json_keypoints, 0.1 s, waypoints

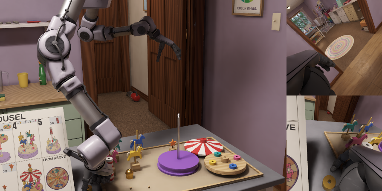R -5 -417 18, -32 10 -94, 40 92 -4, 28, tips 15 17 124, 23 75 126, 5 44 74, -11 40 66, -27 38 59. L 359 351 311, 7 0 -100, -100 -2 -7, 96, tips 15 12 123, 26 -105 124, 5 -106 125, -16 -106 122, -40 -102 103. Base. Camera 139 -1402 612, 4 96 -28, 100 -5 -2
{"right": {"points": [32.9, -429.0, 131.2, -14.5, -438.8, 18.9, 4.5, -395.2, 17.1], "thumb": [15.3, 16.8, 124.4], "index": [23.0, 75.1, 125.9], "middle": [5.0, 43.5, 74.2], "ring": [-11.3, 40.4, 66.0], "little": [-27.1, 37.8, 59.5]}, "left": {"points": [350.2, 351.6, 430.4, 301.3, 350.3, 306.4, 416.9, 352.3, 315.0], "thumb": [15.0, 12.0, 123.1], "index": [25.9, -105.4, 124.4], "middle": [5.0, -106.2, 125.3], "ring": [-16.1, -106.3, 121.7], "little": [-39.7, -102.0, 103.2]}, "base": [0.0, 0.0, 0.000]}

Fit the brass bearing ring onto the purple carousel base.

{"right": {"points": [32.0, -429.3, 129.2, -12.4, -435.1, 16.2, 3.1, -399.4, 15.0], "thumb": [15.3, 22.3, 124.6], "index": [22.8, 66.9, 125.9], "middle": [5.0, 43.5, 73.4], "ring": [-11.3, 40.6, 66.1], "little": [-27.1, 37.7, 58.8]}, "left": {"points": [351.5, 351.7, 430.7, 301.1, 350.1, 307.3, 416.9, 352.2, 314.6]}, "base": [-0.2, -0.1, -0.001]}
